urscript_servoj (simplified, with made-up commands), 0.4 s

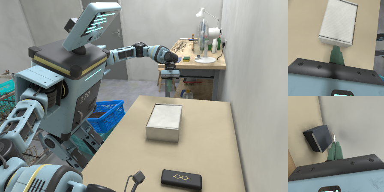R joints 91 73 -68 72 111 -24 -121, 670 -571 1005, 90 15 -42, 41 9 91, 0. L joints 116 56 -94 96 121 -64 -59, 527 213 977, 1 -61 -79, -100 0 -1, 0. Torso joints 423. Base. Camera 663 -791 1452, -26 86 -45, 97 25 -8
right: servoj([1.5811, 1.2681, -1.1876, 1.2511, 1.9366, -0.4203, -2.1140])
right: rq_move(254)
left: servoj([2.0264, 0.9827, -1.6396, 1.6720, 2.1201, -1.1186, -1.0302])
left: rq_move(255)
set_torso([0.423])
set_base([0.000, 0.000, 0.0000])

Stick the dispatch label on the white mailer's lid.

right: servoj([1.6337, 1.3473, -1.3120, 1.5007, 1.5109, -0.3146, -1.6023])
left: servoj([2.0262, 0.9817, -1.6398, 1.6709, 2.1202, -1.1188, -1.0306])
set_base([0.000, 0.000, -0.0002])
